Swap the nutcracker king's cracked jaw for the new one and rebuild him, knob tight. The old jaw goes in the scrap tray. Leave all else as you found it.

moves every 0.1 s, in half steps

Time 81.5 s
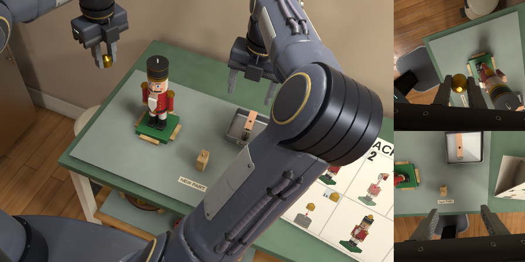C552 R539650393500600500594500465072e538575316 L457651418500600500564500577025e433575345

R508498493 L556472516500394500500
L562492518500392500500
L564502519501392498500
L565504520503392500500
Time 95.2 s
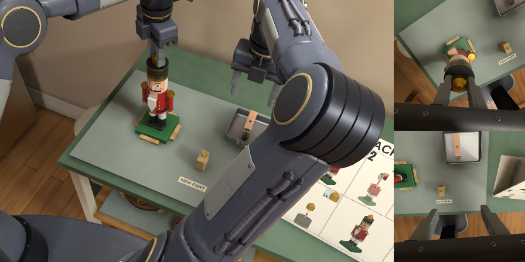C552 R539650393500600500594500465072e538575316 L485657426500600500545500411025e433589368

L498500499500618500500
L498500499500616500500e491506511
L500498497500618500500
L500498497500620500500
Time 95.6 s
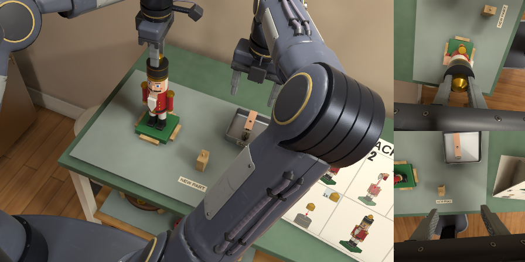C552 R539650393500600500594500465072e538575316 L485657426500600500463500407025e431590370

L498500499500618500500
L497500498500618500500
L497500498500618500500
L498498499498618499500
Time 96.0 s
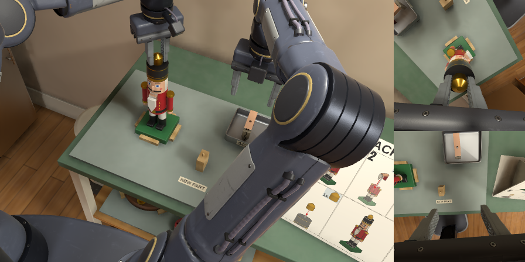C552 R539650393500600500594500465072e538575316 L485657426500600500406500465025e427591373

L498498499498620499500
L498498499500618500500
L498498496500618500500
L497498498500604500500
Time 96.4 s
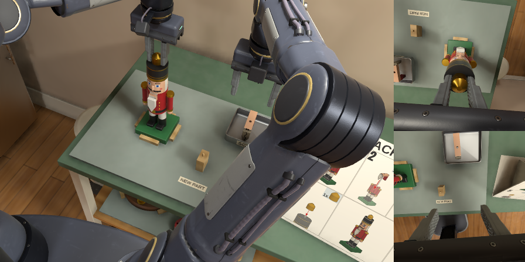C552 R540650393500600500594500465072e538575316 L485657426500600500411500546025e425593376

L497498498500562500500
L498498499500524500500
hold
hold
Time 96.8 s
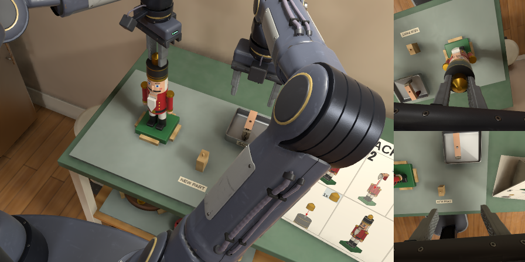C552 R539650393500600500594500465072e538575316 L485657426500600500428500569025e424594377

L497498498500500500510
L497498498500500500509
hold
hold
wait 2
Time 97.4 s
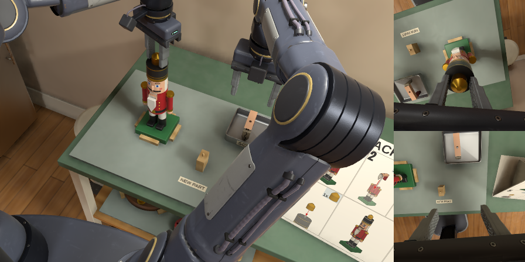C552 R539650393500600500594500465072e538575316 L485657426500600500428500569034e424594377

L500500497500486500500
L500500497500444500500
L498498499500404500500
L497498500500384500500
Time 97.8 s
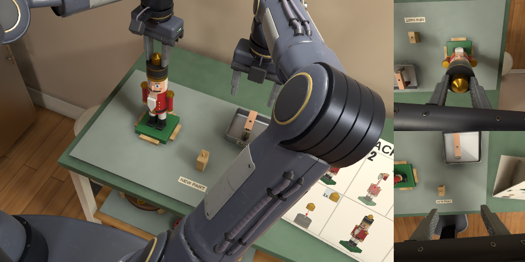C552 R540650393500600500594500465072e538575316 L485657426500600499408500539034e425593376

L497498498500384500500
L497498498502382501500
L497498498502380501500
L500498497500382500500
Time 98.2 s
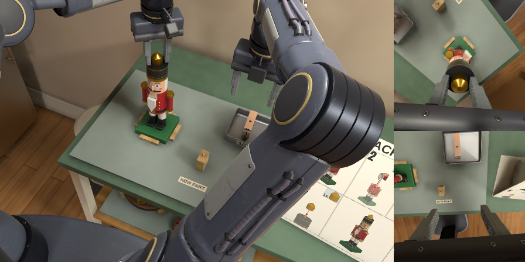C552 R539650393500600500594500465072e538575316 L485657426500600500409500458034e427591373

L498498499500382500500
L498498499500380500500
L497498498500380500500
L497498498500382500500
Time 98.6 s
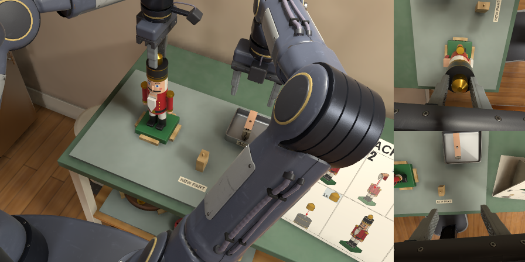C552 R540650393500600500594500465072e538575316 L485657426500600500470500405034e430590370

L497498498502380501500
L498500499502382501500
L498500499500382500500e523498483
L498498499500382500500
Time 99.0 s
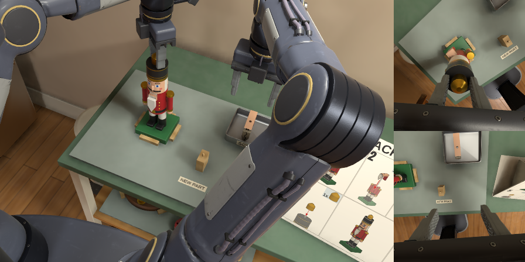C552 R540650393500600500594500465072e538575316 L485657426500600500551500414034e434589367

L497498498500382500500
L497498498500382500500
L497500498500380500500
L500498497500380500500
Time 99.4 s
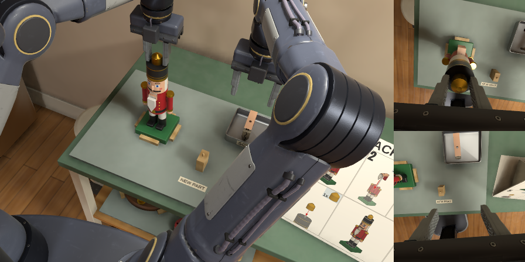C552 R539650393500600500594500465072e538575316 L485657426500600500598500480034e438588364

L498500499500380500500
L498498499501382498500
L497498498503382500500
L497498498500384500500
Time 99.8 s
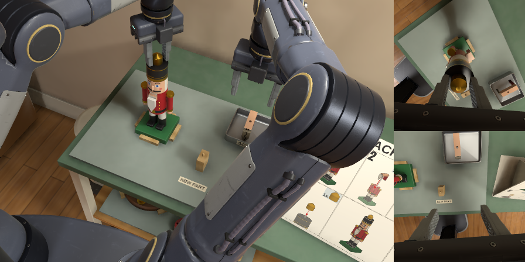C552 R540650393500600500594500465072e538575316 L485657426500600501580500560034e442588361

L497500498500382500500
L498500499500382500500
L497498498500382500500
L497498498500382500500e525512487
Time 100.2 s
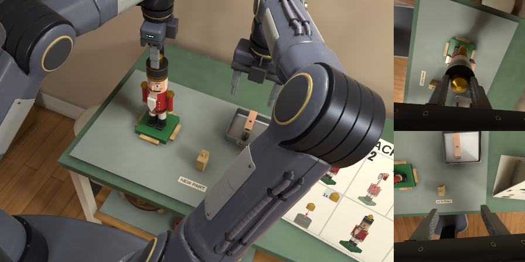C552 R540650393500600500594500465072e538575316 L485657426500600500509500600034e446589358

L498498499500382500500
L498498499502382501500
L497498498502396501500
L497500498501438498500
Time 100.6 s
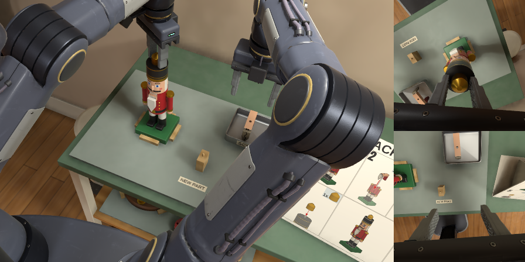C552 R540650393500600500594500465072e538575316 L485657426499600500435500576034e451591356

L498498499501478498500
hold
L497498498500500500466
L497500498
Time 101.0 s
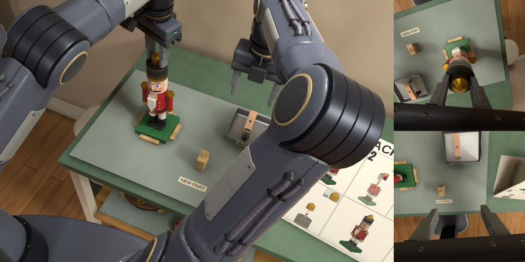C552 R540650393500600500594500465072e538575316 L485657426500600500427500569034e451591355

hold
hold
hold
hold
L498498499500514500500
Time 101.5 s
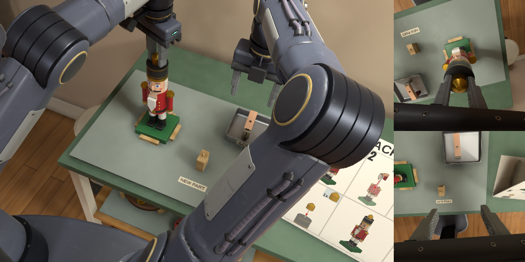C552 R540650393500600500594500465072e538575316 L485657426500600500427500569025e451591355

L498498499500556500500
L497498498500596500500
L497498498500616500500
L497498498500618500500
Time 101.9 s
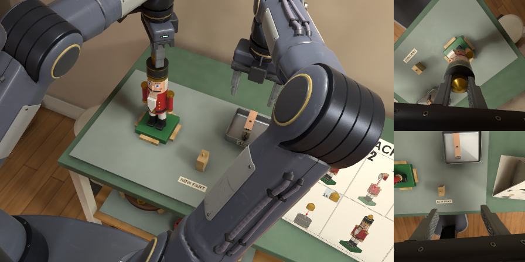C552 R540650393500600500594500465072e538575316 L485657426500600500475500597025e448590357

L498498499500618500500
L498498499500618500500
L498498499500616500500
L497498498500620500500e485498513
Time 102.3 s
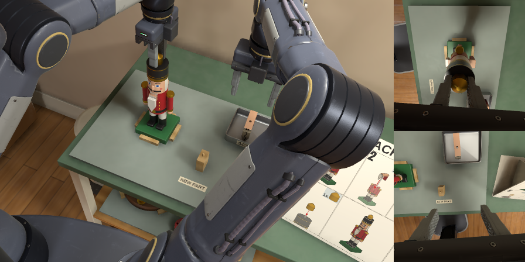C552 R540650393500600500594500465072e538575316 L485657426499600501555500584025e444589360

L497498498498620499500
L497498498498618499500
L497498498498620499500
L498498499500618500500
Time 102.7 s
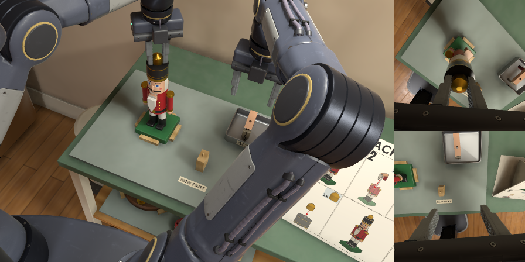C552 R540650393500600500594500465072e538575316 L485657426500600500599500515025e440588362

L498498499500620500500
L498498499500618500500
L497498498500620500500
L497498498500618500500
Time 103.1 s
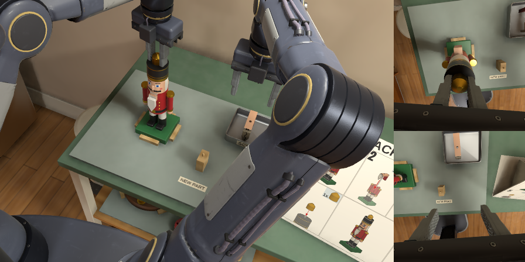C552 R540650393500600500594500465072e538575316 L485657426500600500577500437025e435589366

L497498498500620500500
L498498499500618500500
L498498499500618500500
L498498499500620500500
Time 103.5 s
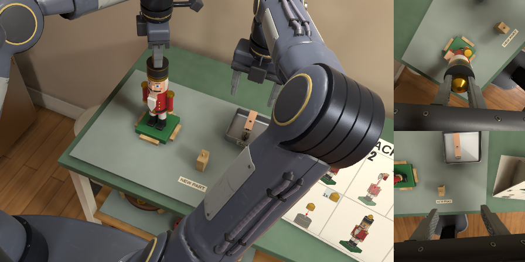C552 R540650393500600500594500465072e538575316 L485657426500600500504500400025e431589369

L498498499500618500500
L498498499500620500500
L498498496500620500500e490508513
L498498496500620500500
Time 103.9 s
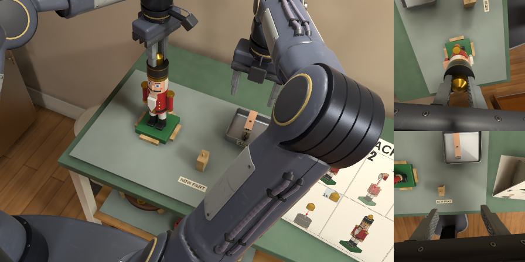C552 R539650393500600500594500465072e538575316 L485657426500600500429500430025e428591372

L498498496500618500500
L497498498498618499500
L497498498498616499500
L497498498500620500500
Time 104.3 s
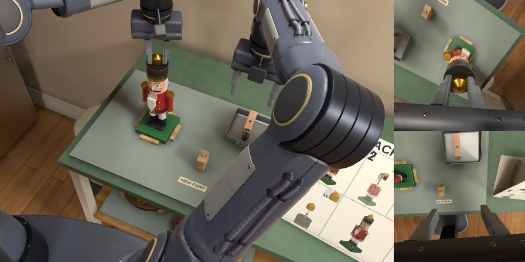C552 R540650393500600500594500465072e538575315 L485657426500600500400500505025e425593375

L498498499500622500500
L498498499500604500500
L498498499500564500500
hold
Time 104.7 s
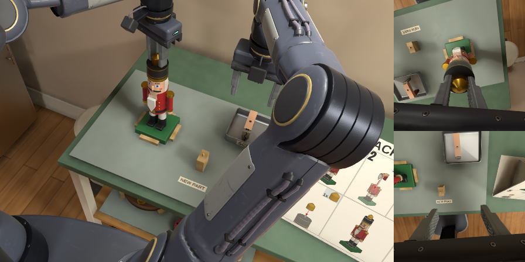C552 R540650393500600500594500465072e538575315 L485657426500600500427500568025e424595377

hold
L497498498500500500510
L497498498500500500509
hold
hold
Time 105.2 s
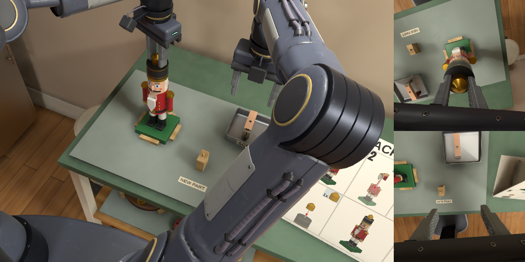C552 R540650393500600500594500465072e538575315 L485657426500600500428500569033e423595377

L498498499500498500500
L498498499500468500500
L498500499500424500500
L498498499500392500500
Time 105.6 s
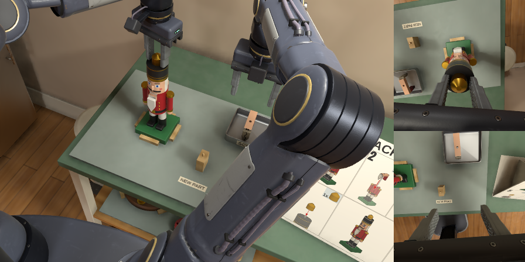C552 R539650393500600500594500465072e538575316 L485657426500600500414500550034e424594377

L497498498500382500500
L497498498500384500500
L497498498500386500500
L498498499500384500500
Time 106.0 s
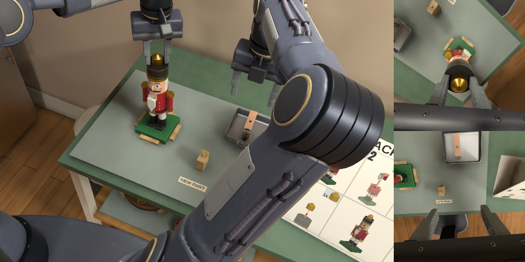C552 R539650393500600500594500465072e538575316 L485657426500600500405500470034e427592374

L500498497502386501500
L498498499500384500500
L497498498500386500500
L497498498500386500500
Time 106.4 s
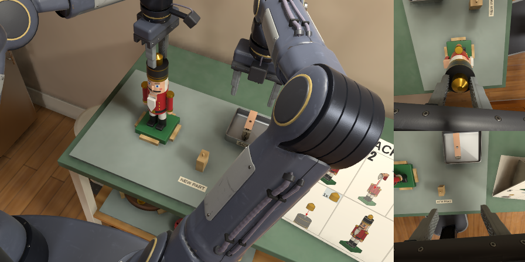C552 R540650393500600500594500465072e538575316 L485657426500600500455500411034e429590371

L498500496500384500500e523492483
L498500499500382500500
L498498499500382500500
L498498499500382500500
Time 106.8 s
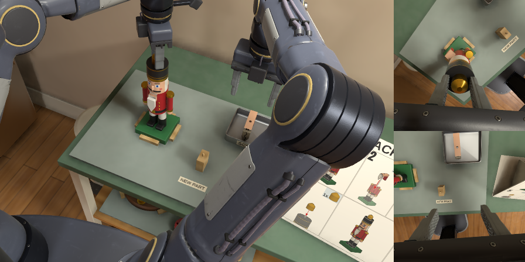C552 R540650393500600500594500465072e538575316 L485657426500600500535500407034e433589367

L497498498500386500500
L497500498500386500500
L497498498500386500500
L498498499500384500500
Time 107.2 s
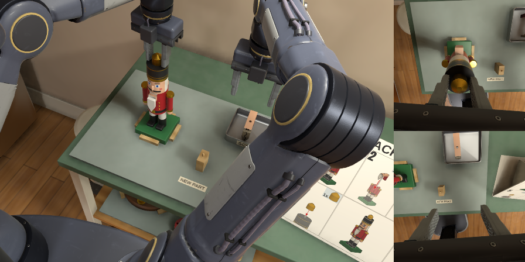C552 R540650393500600500594500465072e538575316 L485657426500600500592500461034e437588364

L498498499500384500500
L497500498500384500500
L497500498500384500500
L497498498500384500500
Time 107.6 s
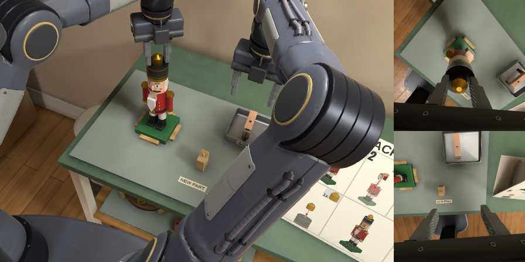C552 R540650393500600500594500465072e538575316 L485657426500600500591500541034e441588362

L498498499500384500500
L498498499500386500500
L498500499502384501500
L497498498502384501500
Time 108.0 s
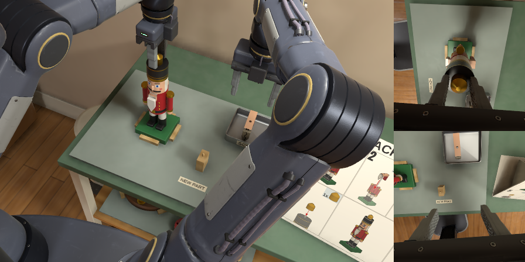C552 R540650393500600500594500465072e538575316 L485657426499600500533500594034e445589359

L497498498501386498500e527508485
L497498498501384498500
L498500499500386500500
L498500499500398500500
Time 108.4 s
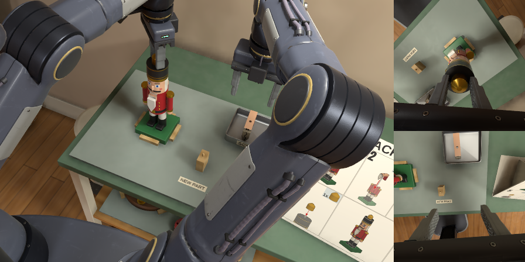C552 R540650393500600500594500465072e538575316 L485657426500600500454500589034e450591356

L497500498500422500500
L497498498500436500500
L497498498500442500500e526516490
L498498499500460500500
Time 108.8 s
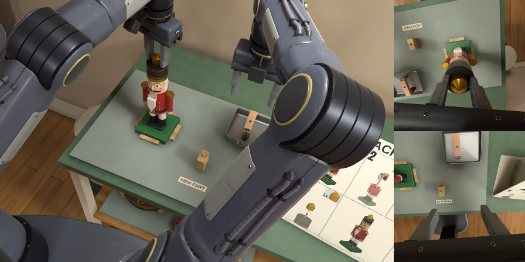C552 R539650393500600500594500465072e538575316 L485657426500600499417500556034e453593355

L500498497502482501500e521514493
hold
L497500498500500500466
hold
